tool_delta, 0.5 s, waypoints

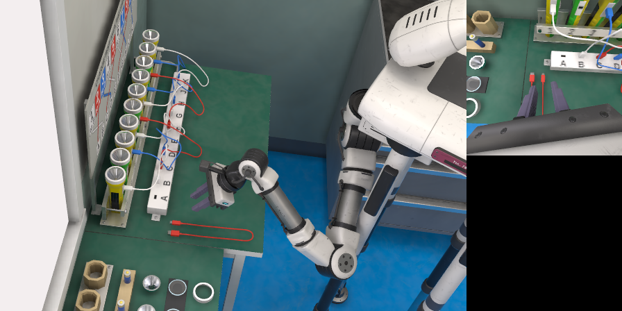R 65 1393 1046, -58 81 3, -16 -15 98, 28. Base. Camera 2285, 9 75 66, 99 -12 0

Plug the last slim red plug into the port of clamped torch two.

R480493575502498529500 B500500500
